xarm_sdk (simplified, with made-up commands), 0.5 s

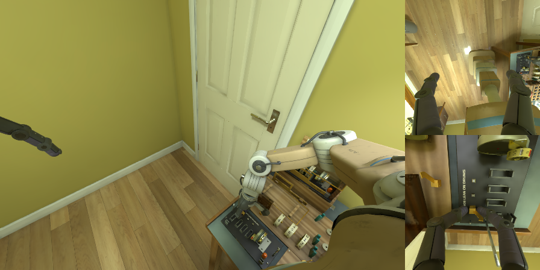R 284 -360 22, 0 0 -100, -16 99 0, 16, tips 0 -17 146, 0 15 146. L 400 160 530, 0 0 -100, 0 -100 0, 126, tips 0 75 146, 0 -74 147. Base. Head -30 40. Camera 89 -44 739, 66 -38 -65, -50 -87 0
right.set_servo_cartesian([283.7, -359.8, 21.6, -180.0, -0.2, -171.0])
right.set_gripper_position(105)
right.move_thumb(0.0, -17.1, 145.7)
right.move_index(0.0, 15.1, 146.3)
left.set_servo_cartesian([400.4, 159.8, 530.2, -179.9, 0.1, 0.0])
left.set_gripper_position(850)
left.move_thumb(0.0, 74.6, 146.0)
left.move_index(0.0, -74.0, 146.6)
base.move(0.0, 0.0, 0.0)
head.move(-29.8, 40.1)

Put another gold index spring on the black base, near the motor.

right.set_servo_cartesian([283.3, -359.8, 40.8, -180.0, -0.2, -171.0])
right.set_gripper_position(131)
right.move_thumb(0.0, -17.4, 145.7)
right.move_index(0.0, 17.7, 146.3)
left.set_servo_cartesian([400.5, 159.9, 530.1, -179.8, 0.1, 0.0])
base.move(0.0, -0.1, 0.0)
head.move(-29.7, 40.1)
